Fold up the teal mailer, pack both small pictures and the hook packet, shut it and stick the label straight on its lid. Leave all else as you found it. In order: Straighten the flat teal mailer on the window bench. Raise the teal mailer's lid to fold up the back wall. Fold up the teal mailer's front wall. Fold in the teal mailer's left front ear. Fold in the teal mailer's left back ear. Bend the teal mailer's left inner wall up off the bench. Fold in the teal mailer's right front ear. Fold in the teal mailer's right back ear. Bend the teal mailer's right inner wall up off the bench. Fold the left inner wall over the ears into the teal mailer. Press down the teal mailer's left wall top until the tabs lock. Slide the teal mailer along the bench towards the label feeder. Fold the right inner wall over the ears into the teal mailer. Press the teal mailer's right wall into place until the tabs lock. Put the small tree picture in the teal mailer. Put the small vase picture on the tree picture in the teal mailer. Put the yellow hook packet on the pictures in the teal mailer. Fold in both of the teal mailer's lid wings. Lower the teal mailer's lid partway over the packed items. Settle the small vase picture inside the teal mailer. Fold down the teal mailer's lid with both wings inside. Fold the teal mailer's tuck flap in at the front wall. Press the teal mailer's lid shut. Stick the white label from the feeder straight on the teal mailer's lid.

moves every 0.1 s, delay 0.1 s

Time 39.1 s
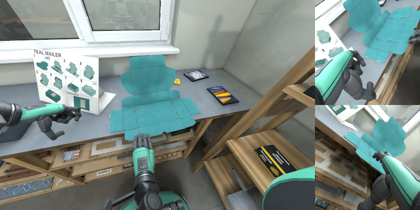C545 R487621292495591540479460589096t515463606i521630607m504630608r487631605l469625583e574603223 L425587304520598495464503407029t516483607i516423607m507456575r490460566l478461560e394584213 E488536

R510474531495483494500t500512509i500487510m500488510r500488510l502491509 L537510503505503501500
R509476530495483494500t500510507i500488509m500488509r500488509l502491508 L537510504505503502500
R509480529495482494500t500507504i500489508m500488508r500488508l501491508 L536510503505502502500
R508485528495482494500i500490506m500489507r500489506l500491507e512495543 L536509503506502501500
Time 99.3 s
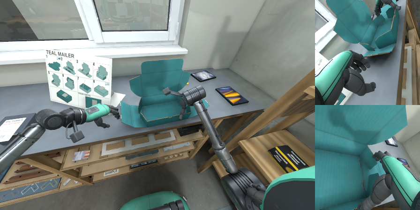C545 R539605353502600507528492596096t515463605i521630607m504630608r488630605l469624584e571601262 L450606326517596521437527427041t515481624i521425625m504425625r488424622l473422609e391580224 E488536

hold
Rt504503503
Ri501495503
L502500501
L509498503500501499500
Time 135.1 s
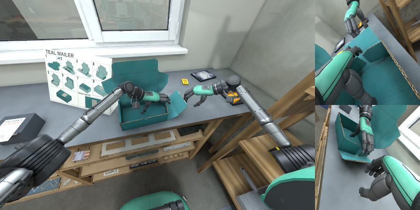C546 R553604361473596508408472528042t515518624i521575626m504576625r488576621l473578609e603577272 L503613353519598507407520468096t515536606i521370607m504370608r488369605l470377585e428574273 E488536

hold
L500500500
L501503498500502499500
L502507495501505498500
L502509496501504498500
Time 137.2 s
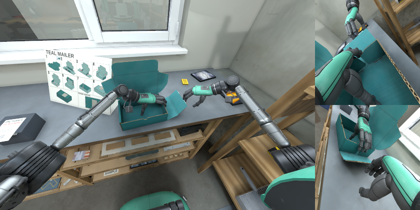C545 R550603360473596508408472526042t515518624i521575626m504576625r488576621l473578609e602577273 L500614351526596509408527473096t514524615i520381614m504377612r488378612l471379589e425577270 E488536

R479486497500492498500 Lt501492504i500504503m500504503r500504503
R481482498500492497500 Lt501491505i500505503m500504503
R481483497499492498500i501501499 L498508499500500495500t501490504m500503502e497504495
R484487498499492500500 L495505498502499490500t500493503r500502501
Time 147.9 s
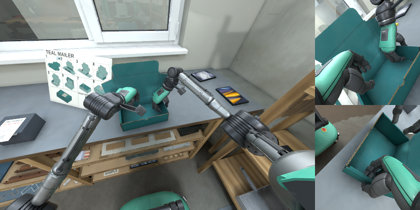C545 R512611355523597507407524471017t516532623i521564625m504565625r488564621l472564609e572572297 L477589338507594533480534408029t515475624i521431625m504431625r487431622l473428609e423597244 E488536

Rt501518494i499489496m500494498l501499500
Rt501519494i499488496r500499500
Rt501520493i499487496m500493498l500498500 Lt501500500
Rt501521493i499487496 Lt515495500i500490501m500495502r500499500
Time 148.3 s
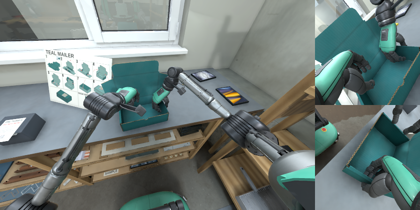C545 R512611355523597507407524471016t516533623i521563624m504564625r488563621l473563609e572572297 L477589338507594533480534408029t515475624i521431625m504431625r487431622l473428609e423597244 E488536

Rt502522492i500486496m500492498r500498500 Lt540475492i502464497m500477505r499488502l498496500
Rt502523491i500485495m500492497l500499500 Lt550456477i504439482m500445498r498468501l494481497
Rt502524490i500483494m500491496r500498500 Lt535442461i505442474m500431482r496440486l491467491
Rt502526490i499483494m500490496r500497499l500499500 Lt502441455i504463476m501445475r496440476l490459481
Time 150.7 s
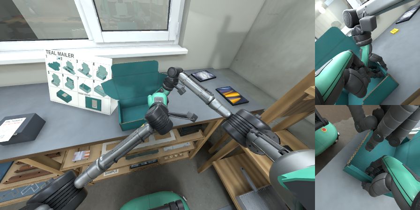C545 R512611355523597507407524471011t515535623i521561625m504562625r488561621l472560609e573571298 L510592337499592540501540408000t521456580i517452625m506457575r490459566l478461560e442594257 E488536

L506514506e499495507
L499510500e494499501
L498508500
L499509500500500500500
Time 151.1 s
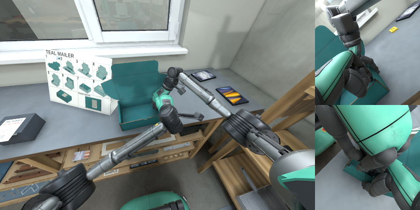C546 R512611355523597507407524471011t515536623i521561625m504562625r488561621l472560609e573571298 L515598341498591540504540409000t521456580i517452625m506457575r490459566l478461560e445591260 E488536

Rt502521492i499486495m501492497 L499512500
Rt501507498i500495499m500498499r500499500 L499515501
Rt501502500i500499500m500499500r500502501l500499500 L499517501
Rt502517495i500493498m500497499r500501501 Li500502499
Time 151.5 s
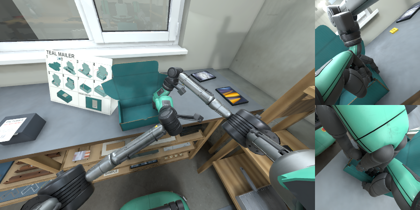C545 R512611355523597507407524471010t515535623i521560625m504561625r488560620l472560609e573571298 L515599341499591542504542410000t521456580i517451625m506457575r490459566l478461560e444592260 E488536

Rt504530487i499486494m501493497r500498500 L499517502
Rt505534483i499484493m501492496r500496499 Li501504499
Rt504525489i500490496m500496498r500498499 Li501506498
Rt501507497i501498499m499500500r500501500
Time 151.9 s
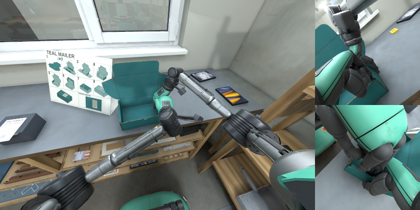C545 R512611355523597507407525471005t514538623i520557624m505558623r488559621l472559609e573571299 L515599341499590543505543410000t521456580i517450625m506457575r490459566l478461560e444592260 E488536

Rt500498501i501502501m499502501r500503501l500501500 Li501505499
Rt500497501i500503501m500503501r500504501l500502500
Rt500498500m500503501 Li501505498
Rr500502500l500502500 Li501504499
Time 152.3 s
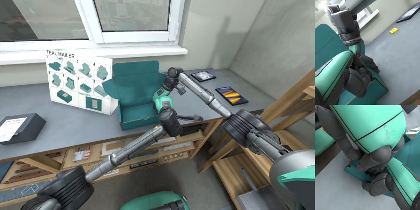C545 R512611355523597507407524471011t514533624i521559624m504560624r488561621l472560609e573571298 L515599341499590543505543410000t521456580i517451625m506457575r490459566l478461560e444592260 E488536

Rm500501500 Li501505499
Rt500502499
R500500502
hold
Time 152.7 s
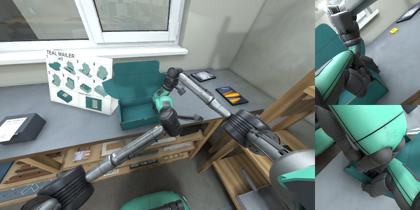C545 R512611355523597507407524471014t514532624i521560625m504562624r488563621l472562609e573571298 L515599341499590543505543410000t521456580i517450625m506457575r490459566l478461560e444592260 E488536

Rt501503499
Li501506498
hold
Rt501499501i500499501m500499501r500498500l501498500 L499514502i501507498
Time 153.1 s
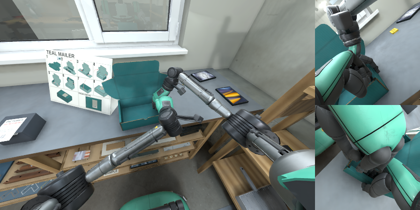C545 R512611355523597507407524471014t514532623i521560625m504562624r488563621l472562609e573571298 L515599341499590543504543410000t521456580i517450625m506457575r490459566l478461560e444592260 E488536

Rt501498501i500497501m500497501r500496500 L499509501
Rm500496501r500496500 L500504501
Rt500504499i500498499m500499499r500497500 L501498500i501507498
Rt501511498i500496498m500498499 L500491497498501500500i501505498
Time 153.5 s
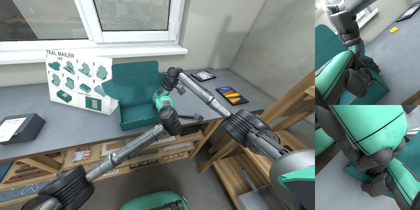C546 R512611355523597507407524471013t515531624i521558626m504559626r488559621l473560609e573571298 L515599341498591541505541409000t521456580i517453624m506457575r490459566l478461560e445592259 E488536

Rt501516495i500492497m500497498r500494500l500496500 L492480489499502500500i501504498
R501500500t502517495i499491497 L481470482499503500500i500499500e482498500
R505500502500499500500i499490496m500496498l500496500 L468472482497506500500i499497501
R510500505500498500500r500497499 L458479486496509500500
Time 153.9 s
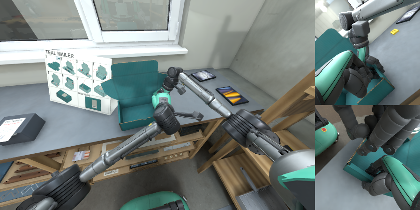C546 R512611355523597507407524471006t515536623i521557625m504558624r488556622l473556609e573571298 L510590336500592540501540408000t521456580i518457622m506457575r490459566l478461560e442592259 E488536

R514500507500498500500r500497498 L453485489495510500500
R515501507500497500500t501514495i500491497m501497499 L455487490496510501500
R515500507500497500500 L471491493497507501500
R514500507500497500500
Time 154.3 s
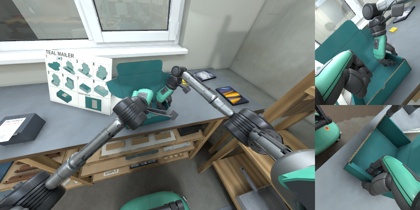C546 R517611358522597508409524467006t515536623i521557625m504557624r487555621l473555609e574570298 L493584331504594535489535407000t521456580i518455623m506457575r490459566l478461560e426591255 E488536

R514500507500498500500
R514500507500498500500t500510497i499493498m500498500r500499500
R509500504t500503499i500497499m500499500r500499500 L500500500
R503500501500499499500t500499500i500501500m500501500r500501500l500501500
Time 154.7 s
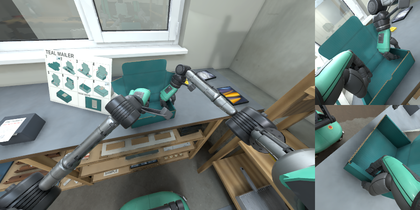C546 R523611360522597509410523464006t516536624i521557625m504557625r487555621l473555609e575569298 L492584331504594534487534407000t521456580i518455623m506457575r490459566l478461560e423591254 E488536

Rt500499500r500501500l500502500
Rt500499500i500502500m500502500r500503500l500503500
Rt500498500i500502500m500503500r500503500l500503500
Rt500495500i500507500m500506500r500508500l500507500
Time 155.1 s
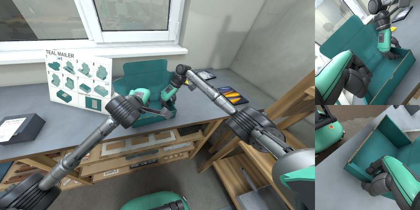C545 R523611360523597509410524464011t516534624i521559625m504559625r487557621l472557609e575568299 L492584331504594534487534407000t521456580i518455623m506457575r490459566l478461560e423591254 E488536

Rt500489500i500512500m500510501r500512500l500514500
Rt499488500i500513500m500509501
Rt499493500i500510499m500507500r500507500l500509500
Rt500499500i500501500m500504500
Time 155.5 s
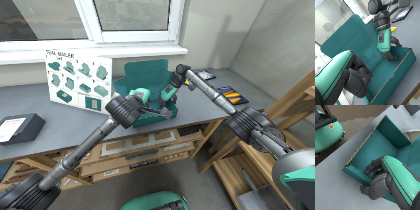C545 R523611360523597509410524464033t515522624i521572625m504569625r487569621l472571609e575568299 L492584331504594534487534407000t521456580i518455623m506457575r490459566l478461560e423591254 E488536

Ri500497500
Rm499501500
hold
R501497500500500501500i500498500m500499500
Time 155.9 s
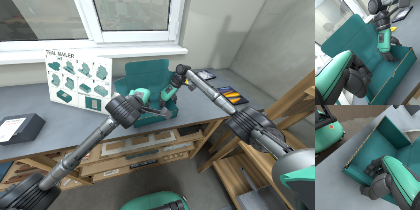C545 R523611360523597509410524464034t515523624i521571625m504572625r487571621l472573609e575568299 L492584331504594534487534407000t521456580i518455623m506457575r490459566l478461560e423591254 E488536

R504481502498501505500t500503500r500496500l500496500
R507463504497503509500t500508499i500496500m500498500
R507452503496507511500t500509498i500496499
R505454500496509511500t500509498i500495499m500497499r500497500l500497500
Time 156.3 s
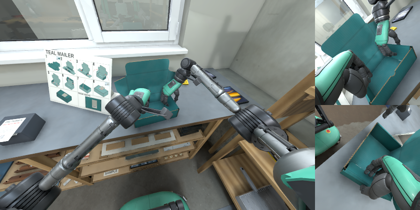C546 R525602361514599506407516466029t515526624i521569625m504571625r487567621l472570609e577567299 L492584331504594534487534407000t521456580i518455623m506457575r490459566l478461560e423591254 E488536

R503470500498507507500t500505499r500497500l500497500
Rt500492502i500503501m500501501r500504500l500504500
R499499500t500491502m500502501
hold
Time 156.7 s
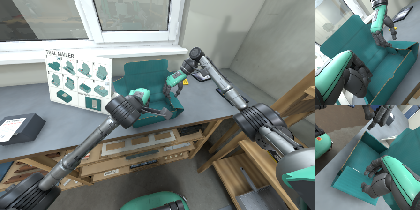C545 R525592361507600502404507473026t515528624i521568625m504569625r487568622l472570609e579565299 L492584331504594534487534407000t521456580i518455623m506457575r490459566l478461560e423591254 E488536

R501500500499500501500t500496500i500503500m500502500r500503500l500503500 L500501501500501500500
R508500502498500507500t500494500i500506500m500505500r500506500l500506500 L500505509499507500500
R515501505496500513500 L499510518497514501500
R520502507495500516500i500503500 L498512524496518501500e485488507
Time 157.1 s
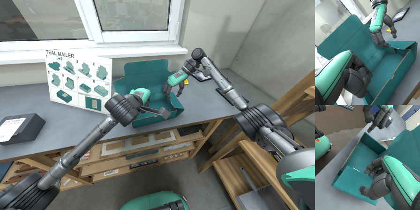C545 R527592362500600500404501473038t515521624i521573626m504573625r487574622l472576610e580565299 L492585333506594532482533407000t521456580i518455623m506457575r490459566l478461560e422591254 E488536

R520502507495499517500 L497513525496518501500
R517505506495500517500 L497516525497518500500
R513508504495500517500 L498522523497517500500
R509512502495500516500 L498532517
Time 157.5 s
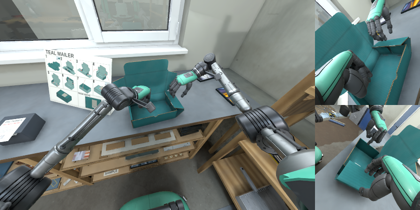C546 R533593364476597493407475473042t515519624i521575626m504575625r487576622l472578609e581566298 L491592343512596525458527413000t521456580i518455623m506457575r490459566l478461560e418586257 E488536

R506514502496500516500 L498539511
R503517501495500517500 L499545505501498500500
R502517500495500516500 L499542502501496500500
R501512500497500510500 L499527500501496500500
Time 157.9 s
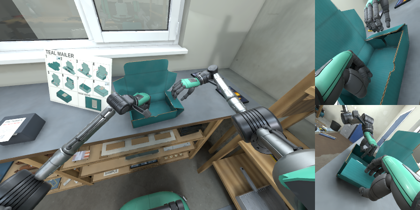C546 R535599364454588486416452475042t515518624i521575626m504575625r487576622l472578609e578567298 L491608347512596524455527415000t521456580i518455623m506457575r490459566l478461560e418588255 E488536

L499510500
hold
hold
hold
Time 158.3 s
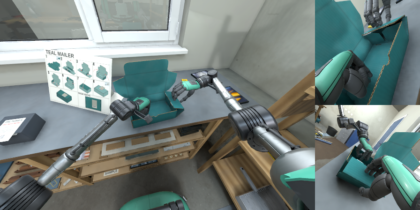C546 R535601364449585485419447476042t515518624i521575626m504575625r487576622l472578609e576566299 L491612347512596524457527414000t521456580i518455623m506457575r490459566l478461560e419590252 E488536

hold
R500499498
R500498497
hold
hold
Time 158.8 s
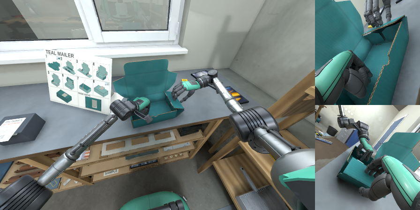C546 R535600364449585485419447476042t515518624i521575626m504575625r487576622l472578609e576567299 L491612347512596524457527414000t521456580i518455623m506457575r490459566l478461560e419590252 E488536

hold
L500503500
L501506500
L501509499
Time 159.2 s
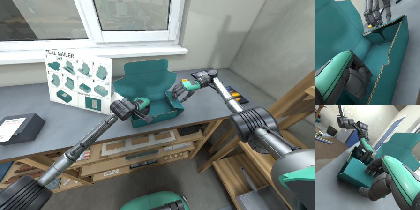C546 R535600364449585485419447476042t515518624i521575626m504575625r487576622l472578609e577568298 L491613347512596524457527414000t521456580i518455623m506457575r490459566l478461560e419590252 E488536

R498500500 L501509499
R491499497501500497500 L500509499
R483499493502500494500 L500508499
R478500490502500491500 Li500499501
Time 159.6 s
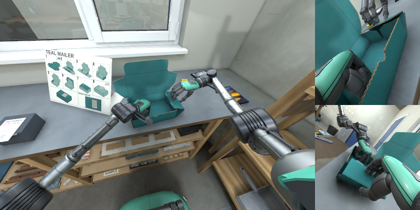C546 R533600363451586486417449476042t515518624i521575626m504575625r487576622l472578609e577568298 L491616347512596525457528414000t521456580i518455623m506457575r490459566l478461560e419591251 E488536

R477501491503500489500e507509492
R477502493504500486500 L500506499499500500500
R479503494505500483500 L500506500i499496501
R483503495505500482500t500501500
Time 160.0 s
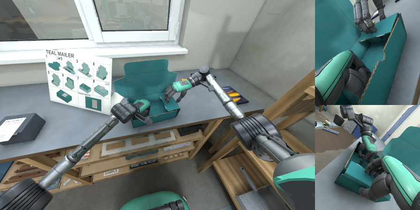C545 R524601360468594490410466474043t515517624i521575626m504575625r487576622l472578609e579572295 L491616347512596525457528414000t521456580i518455624m506457575r490459566l478461560e419591251 E488536

R488504497505500483500
R493505499505500483500t500502500 Li499498501
R496505499505500483500t500503500 Li499496502
R497506499505500482500 Li499497501
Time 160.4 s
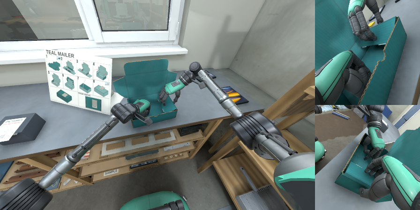C545 R521603359492600498404492472043t515517624i521575626m504575625r487576622l472578609e579571296 L491616347513596525457528414000t521456580i518455624m506457575r490459566l478461560e419591251 E488536

R497507500505499483500 Li499494502
R498509500505499484500
R499509500504500487500t501503500i500499500r500497500l500498500
R501509501503500490500t501506499i500497499m500498499r500493500l500493500 Li499493502
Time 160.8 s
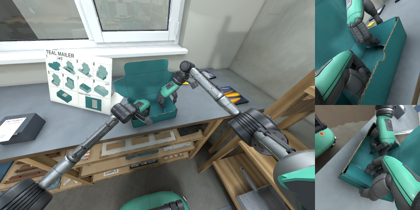C545 R521606359516599505405517472043t515518625i521575626m504575625r487576622l472578609e577569298 L491616347513596525457528414000t521456580i518455624m506457575r490459566l478461560e419591251 E488536

R502507502502500493500t501512498i500494499m500497499
R502506502501500495500t501520496i500490498m500494499 Li499492502
R502506501501500497500t502528492i499486497m500493499
R502508501501500497500t503530489i499485496m500493498
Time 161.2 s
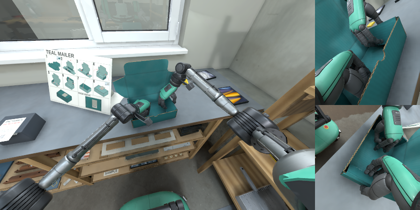C545 R522608359526596507407527473029t515525623i521568624m504571624r487570622l472571609e576569298 L491616347512596525457528414000t521456580i518454624m506457575r490459566l478461560e419591251 E488536

R501509500501499496500t503531488i499485496m500491498r500499500l501499500
R502508501501497496500r500495500l501495500 Li498492502
R504506502500496498500t502522491i500491497m500494499r500494500l500494500 Li498491502
R504504502499497501500t502520492i500488496m500495499r500493500l500493500 Li498491502
